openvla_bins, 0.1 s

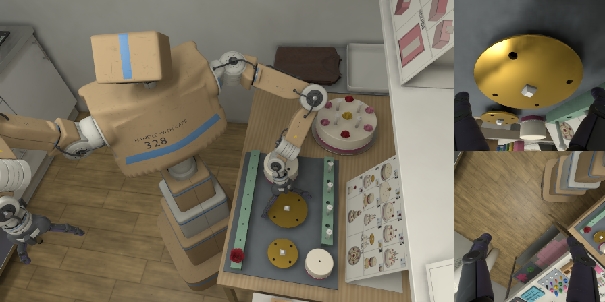R -462 254 916, 11 58 81, 87 -45 20, 126, tips 0 -74 146, 0 74 147. L 245 235 1393, 24 83 49, 93 -35 12, 126, tips 0 101 127, 0 -102 129. Base. Camera 1322, -11 -58 -81

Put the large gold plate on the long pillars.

128 128 128 128 128 128 255 128 128 128 128 128 128 128 129 130 128 128 128 255 128 128 128 128 128 128 128 128 128
